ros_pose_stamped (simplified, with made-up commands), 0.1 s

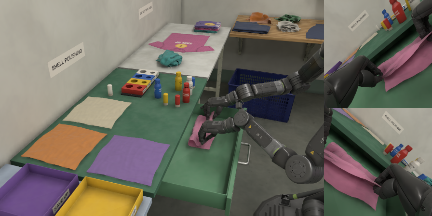R 550 -153 724, 34 3 -94, 94 9 34, 0, tips 16 36 123, 22 48 125, 4 47 124, -12 52 121, -28 94 107. L 531 47 730, 34 -4 -94, -93 10 -34, 0, tips 15 -42 124, 22 -52 126, 2 -47 124, -13 -47 122, -28 -49 109. Base. Camera 359 1196 1553, 27 -82 -50, -95 -30 -1
right_pose: {position: {x: 0.5497, y: -0.1533, z: 0.7239}, orientation: {x: 0.663, y: 0.728, z: 0.129, w: 0.117}}
right_gripper: {position: 0.0000}
right_thumb: {thumb_x: 0.0157, thumb_y: 0.0362, thumb_z: 0.1230}
right_index: {index_x: 0.0217, index_y: 0.0482, index_z: 0.1250}
right_middle: {middle_x: 0.0039, middle_y: 0.0468, middle_z: 0.1245}
right_ring: {ring_x: -0.0122, ring_y: 0.0523, ring_z: 0.1207}
right_little: {little_x: -0.0276, little_y: 0.0941, little_z: 0.1073}
left_pose: {position: {x: 0.5311, y: 0.0471, z: 0.7296}, orientation: {x: -0.659, y: 0.732, z: -0.131, w: 0.115}}
left_gripper: {position: 0.0000}
left_thumb: {thumb_x: 0.0147, thumb_y: -0.0416, thumb_z: 0.1244}
left_index: {index_x: 0.0223, index_y: -0.0521, index_z: 0.1262}
left_middle: {middle_x: 0.0024, middle_y: -0.0466, middle_z: 0.1244}
left_ring: {ring_x: -0.0127, ring_y: -0.0466, ring_z: 0.1219}
left_little: {little_x: -0.0276, little_y: -0.0492, little_z: 0.1091}
base: {forward: 0.0000, left: 0.0000, turn_left: 0.000}

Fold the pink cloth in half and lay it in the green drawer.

right_pose: {position: {x: 0.5441, y: -0.1567, z: 0.7110}, orientation: {x: 0.661, y: 0.727, z: 0.138, w: 0.127}}
right_thumb: {thumb_x: 0.0158, thumb_y: 0.0439, thumb_z: 0.1208}
right_index: {index_x: 0.0203, index_y: 0.0407, index_z: 0.1222}
right_middle: {middle_x: 0.0045, middle_y: 0.0453, middle_z: 0.1239}
right_ring: {ring_x: -0.0122, ring_y: 0.0524, ring_z: 0.1207}
right_little: {little_x: -0.0276, little_y: 0.0921, little_z: 0.1083}
left_pose: {position: {x: 0.5256, y: 0.0502, z: 0.7148}, orientation: {x: -0.657, y: 0.731, z: -0.134, w: 0.126}}
left_thumb: {thumb_x: 0.0206, thumb_y: -0.0824, thumb_z: 0.1003}
left_index: {index_x: 0.0178, index_y: -0.0246, index_z: 0.1121}
left_middle: {middle_x: 0.0054, middle_y: -0.0379, middle_z: 0.1190}
left_little: {little_x: -0.0275, little_y: -0.0500, little_z: 0.1091}
base: {forward: 0.0000, left: -0.0001, turn_left: 0.000}
